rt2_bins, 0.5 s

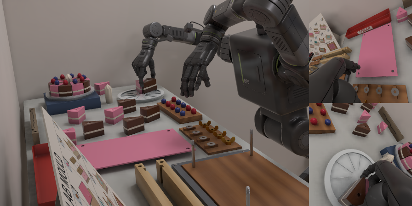R 343 -468 920, -10 -7 -99, 81 57 -12, 43, tips 15 8 124, 14 87 126, 6 45 63, -10 43 56, -22 42 51. L 355 99 1014, 0 0 -100, -87 -50 0, 96, tips 15 12 123, 21 -106 124, 4 -106 125, -13 -107 122, -28 -104 102. Base. Camera 841 1257 1337, -28 -92 -28, -95 31 -7

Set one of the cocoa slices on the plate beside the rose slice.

0 126 127 125 140 113 128 181 127 129 127 129 128 127 128 128 128 128 128 128 128 128 128 128 128 128 128 128 128 0 128 128 128 128 128 128 128 128 128 128 128 128 128 128 128 128 128 128
